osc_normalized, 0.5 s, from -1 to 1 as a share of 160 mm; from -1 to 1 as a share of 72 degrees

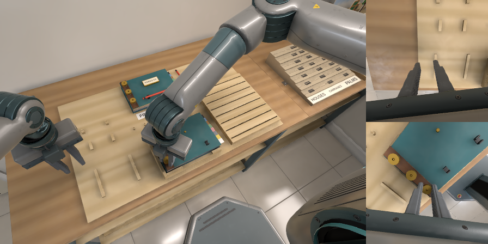R 412 207 75, 0 0 -100, -81 -58 0, 21. L 505 461 121, 0 0 -100, 15 -99 0, 33. Base. Camera 190 310 695, 45 -30 -84, -47 -88 6

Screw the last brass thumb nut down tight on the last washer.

[0.003, -0.001, -0.001, 0.002, 0.003, -0.757, 0.81, 0.000, 0.000, 0.000, 0.000, 0.000, 0.000, 0.49, 0.000, 0.000, 0.000]
